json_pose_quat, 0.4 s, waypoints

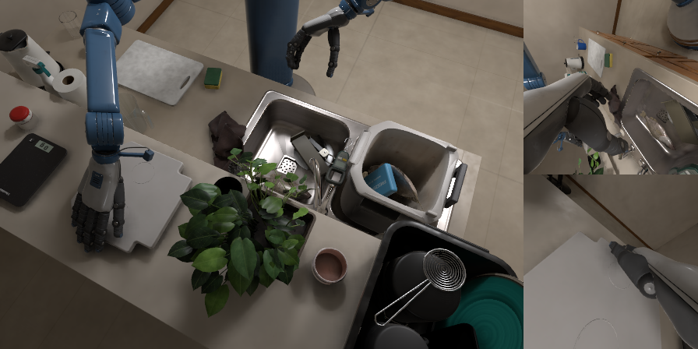R 821 -806 354, -5 3 -100, 72 -69 -6, 42, tips 78 147 106, 38 204 137, 6 218 144, -25 206 138, -57 175 121. L 551 -99 405, 56 -40 -72, 73 64 22, 110, tips 21 0 177, 30 -132 178, 5 -132 178, -18 -133 173, -39 -135 152. Camera 1258 -504 1242, -41 12 -91, 32 95 -2
{"right": {"position": [0.821, -0.806, 0.354], "rotation": [0.024, -0.920, -0.391, 0.014], "gripper": 0.042, "thumb": [0.078, 0.147, 0.106], "index": [0.038, 0.204, 0.137], "middle": [0.006, 0.218, 0.144], "ring": [-0.025, 0.206, 0.138], "little": [-0.057, 0.175, 0.121]}, "left": {"position": [0.551, -0.099, 0.405], "rotation": [0.369, 0.420, 0.828, -0.055], "gripper": 0.110, "thumb": [0.021, 0.000, 0.177], "index": [0.030, -0.132, 0.178], "middle": [0.005, -0.132, 0.178], "ring": [-0.018, -0.133, 0.173], "little": [-0.039, -0.135, 0.152]}}

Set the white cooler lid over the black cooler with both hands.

{"right": {"position": [0.788, -0.760, 0.352], "rotation": [0.032, -0.923, -0.384, 0.018], "thumb": [0.079, 0.147, 0.107], "index": [0.037, 0.202, 0.139], "middle": [0.006, 0.218, 0.145]}, "left": {"position": [0.531, -0.182, 0.401], "rotation": [0.373, 0.438, 0.815, -0.069], "thumb": [0.021, -0.001, 0.177], "index": [0.030, -0.131, 0.178], "ring": [-0.018, -0.132, 0.173]}}
